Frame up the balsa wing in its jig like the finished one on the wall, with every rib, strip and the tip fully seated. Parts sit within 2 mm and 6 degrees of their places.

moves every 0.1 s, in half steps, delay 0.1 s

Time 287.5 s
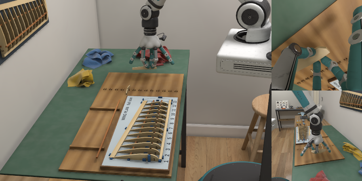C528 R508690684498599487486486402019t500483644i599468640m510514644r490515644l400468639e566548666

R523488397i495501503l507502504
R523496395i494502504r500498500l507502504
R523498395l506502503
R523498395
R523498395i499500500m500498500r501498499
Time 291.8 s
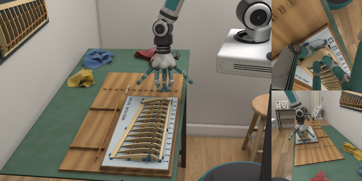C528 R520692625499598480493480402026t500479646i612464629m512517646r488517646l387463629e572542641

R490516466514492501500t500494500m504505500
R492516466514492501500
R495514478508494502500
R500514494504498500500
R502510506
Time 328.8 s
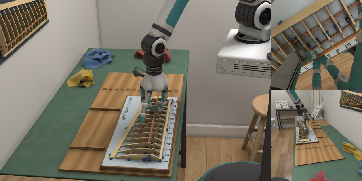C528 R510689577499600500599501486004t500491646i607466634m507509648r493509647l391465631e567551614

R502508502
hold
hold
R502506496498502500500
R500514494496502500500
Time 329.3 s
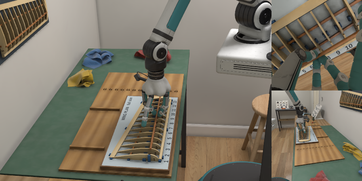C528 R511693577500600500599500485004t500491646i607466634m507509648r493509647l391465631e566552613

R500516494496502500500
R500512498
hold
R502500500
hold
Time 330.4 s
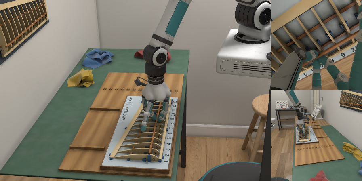C528 R511698575500600498599500484004t500491646i607466634m507509648r493509647l391465631e563555611

hold
R502498502
hold
hold
hold
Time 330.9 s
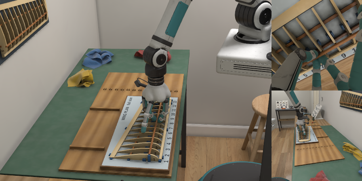C528 R511698575500600498599500484004t500491646i607466634m507509648r493509647l391465631e563555611

hold
R500498500
hold
R500502500
R500504502
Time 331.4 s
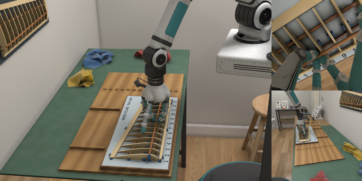C528 R510698575500600498599500484004t500491646i607466634m507509648r493509647l391465631e563555611

hold
hold
R502498500
hold
hold
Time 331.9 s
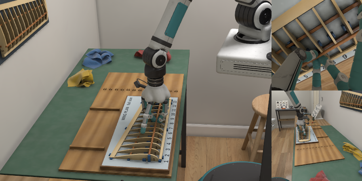C528 R510699575500600498599500484005t500491646i607466634m507509648r493509647l391465631e562556611

Rt500497500i503499497m501502500r499502500l498499498
hold
Rt500496500
Rt500496500i503499497
Rt500496500r500500499
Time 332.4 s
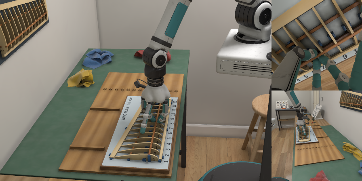C528 R510699575500600498599500484010t500487646i610465631m508510648r492511647l390464630e562556611

Rt500496500i502499498
Rt500496500
Rt500495501r501499500
hold
hold
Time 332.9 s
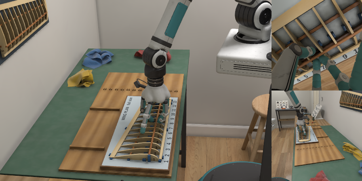C528 R510699575500600498599500484014t500480646i610464630m508510648r493510647l390464630e562556611

R504496502
hold
R504490502
R504482500
R502472500
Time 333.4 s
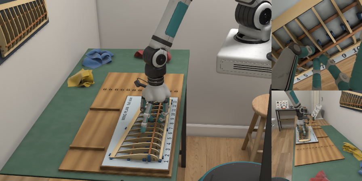C528 R510697575500600498599500484014t500480647i610464630m508511648r493510647l390464630e564554611

R502468502
R502478502
hold
hold
R502498502
hold
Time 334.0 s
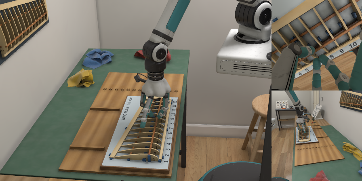C528 R510693575500600498599500484014t500480647i610464630m508511648r493510647l390464630e566552613

R504480506500504500500t500501500i502499500m503505499r496506500l498500500
R505450514500512500500t500498500m506508499r494508500
R508432534500516500500t500494500i501499500m507510499r492511500l499500500
R515432559500520500500t500491500m508511500r492511500
R518448581502522500500t500489500m508510500r492511500
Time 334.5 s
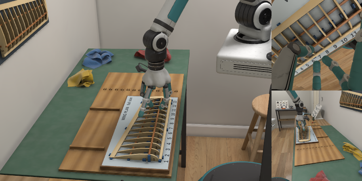C528 R512681582500600498596500473033t500475647i613463629m514519646r486519646l388464630e573545620

R520466593502522500500l498499498
R521478597502522500500
R521484599502522500500m501502500l498499498
R523486601502522498500
R523486601502520498500
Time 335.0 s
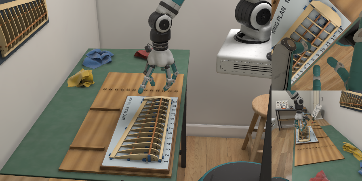C528 R517675607499600498589500454050t500467647i612463629m519526646r480527647l387463629e583538633

R521484601502520500500
R521486601502522500500
R523486601502522500500
R521488601502522500500
R520498593502520500500
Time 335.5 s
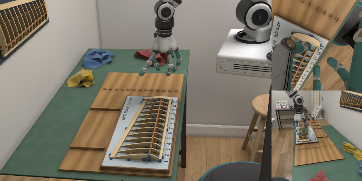C528 R522672632499600499579500439050t500467647i612463629m519527646r480527647l387463629e591535641

R518514579504518498500
R511518556504514498500
R505510528502506500500
hold
hold
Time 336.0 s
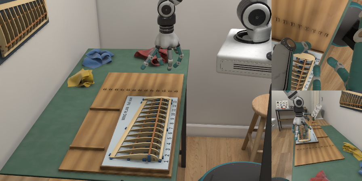C528 R525674646500600500571500430050t500467647i612463629m519527646r480527647l387463629e592535645

hold
hold
hold
hold
hold
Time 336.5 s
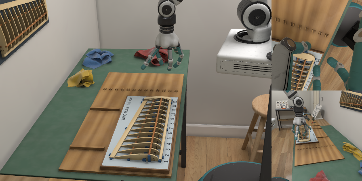C528 R525674646500600500571500430050t500467647i612463629m519527646r480527647l387463629e592535645

hold
hold
hold
hold
hold
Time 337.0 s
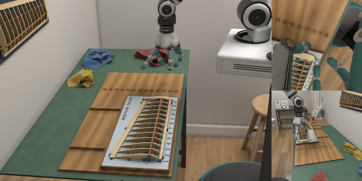C528 R525674646500600500571500430050t500467647i612463629m519527646r480527647l387463629e592535645

done
